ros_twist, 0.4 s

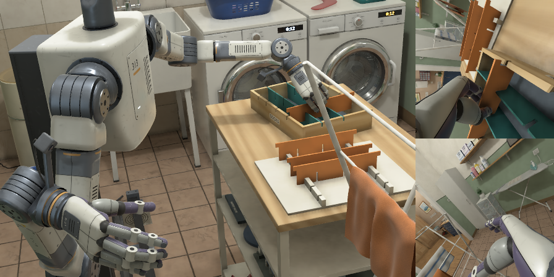R 291 -527 349, 89 36 -27, 38 -92 4, 96, tips 15 -12 123, 21 106 124, 4 106 125, -13 107 122, -28 104 102. L 535 554 76, 46 29 -84, -36 92 12, 0, tips 16 -40 124, 21 -55 125, 4 -52 125, -12 -49 122, -28 -51 109. Base. Camera 536 -1231 851, -19 88 -44, 98 17 -8

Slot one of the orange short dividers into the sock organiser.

right_twist: {linear: {x: 0.000, y: 0.000, z: 0.000}, angular: {x: 0.00, y: 0.00, z: 0.00}}
right_gripper: {position: 0.096}
right_thumb: {thumb_x: 0.000, thumb_y: 0.000, thumb_z: 0.000}
right_index: {index_x: 0.000, index_y: 0.000, index_z: 0.000}
right_middle: {middle_x: 0.000, middle_y: 0.000, middle_z: 0.000}
right_ring: {ring_x: 0.000, ring_y: 0.000, ring_z: 0.000}
right_little: {little_x: 0.000, little_y: 0.000, little_z: 0.000}
left_twist: {linear: {x: 0.000, y: 0.000, z: -0.024}, angular: {x: 0.00, y: 0.00, z: 0.00}}
left_gripper: {position: 0.000}
left_thumb: {thumb_x: 0.000, thumb_y: 0.000, thumb_z: 0.000}
left_index: {index_x: 0.000, index_y: 0.000, index_z: 0.000}
left_middle: {middle_x: 0.000, middle_y: 0.000, middle_z: 0.000}
left_ring: {ring_x: 0.000, ring_y: 0.000, ring_z: 0.000}
left_little: {little_x: 0.000, little_y: 0.000, little_z: 0.000}
cmd_vel: {linear: {x: 0.000, y: 0.000}, angular: {z: 0.000}}
